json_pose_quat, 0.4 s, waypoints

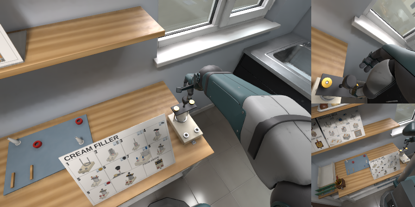R 237 602 274, 0 0 -100, 31 95 0, 48, tips 15 16 124, 21 78 126, 4 78 125. Base. Head 72 54. Camera -37 242 787, 18 55 -81, 95 -31 0
{"arm": {"position": [0.237, 0.602, 0.274], "rotation": [0.000, -0.154, -0.988, -0.001], "gripper": 0.048, "thumb": [0.015, 0.016, 0.124], "index": [0.021, 0.078, 0.126], "middle": [0.004, 0.078, 0.125]}, "base": [0.000, 0.000, 0.000], "head": [1.250, 0.948]}

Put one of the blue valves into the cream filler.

{"base": [-0.031, 0.000, 0.011], "head": [1.248, 0.948]}
